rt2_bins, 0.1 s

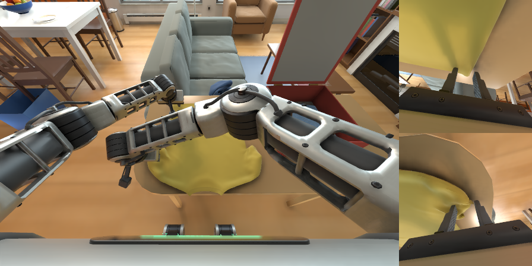R 354 183 22, 34 0 -94, 0 100 0, 40. L 638 124 22, 50 0 -87, 0 100 0, 36. Base. Head 0 54. Camera 113 0 514, 58 0 -81, 0 -100 0

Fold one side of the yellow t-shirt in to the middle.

0 128 128 127 128 128 128 162 128 128 127 128 128 128 173 128 128 128 128 128
